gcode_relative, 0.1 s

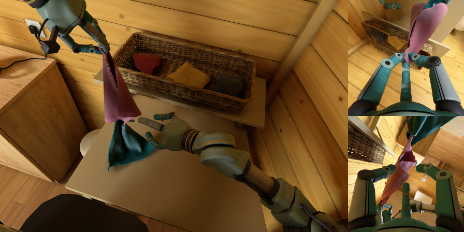R 453 -34 364, 34 85 -41, -93 36 -3, 50, tips 0 -33 146, 29 16 147, -28 16 147. L 498 102 573, 40 -39 -83, -55 62 -56, 0, tips 0 13 146, 6 -1 149, -3 -2 148. Base. Camera 118 -174 874, 60 13 -79, 29 -95 7

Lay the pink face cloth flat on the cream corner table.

T1 G91 G1 X0.0 Y0.0 Z0.0 A0.0 B0.0 C0.0 S49.8
T2 G91 G1 X0.0 Y0.0 Z0.0 A0.0 B0.0 C0.0 S56.3
